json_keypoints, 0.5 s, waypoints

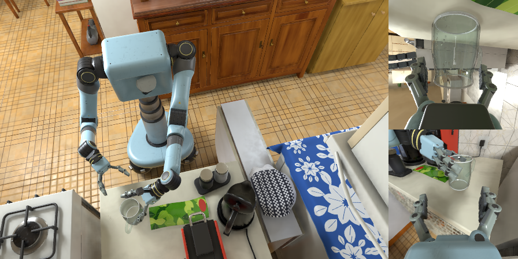R 585 -194 831, 83 51 -21, 53 -85 3, 104. L 716 -154 843, 22 -87 -43, 97 25 -1, 104. Camera 1100 77 1948, -54 10 -84, 22 97 -3
{"right": {"points": [485.1, -255.3, 855.7, 552.4, -141.3, 828.9, 617.8, -246.6, 832.4]}, "left": {"points": [689.8, -48.9, 895.3, 776.2, -138.4, 842.8, 656.2, -169.2, 844.0]}}

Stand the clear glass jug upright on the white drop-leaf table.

{"left": {"points": [691.6, -49.6, 855.8, 779.8, -137.8, 804.0, 660.4, -170.5, 804.5]}}
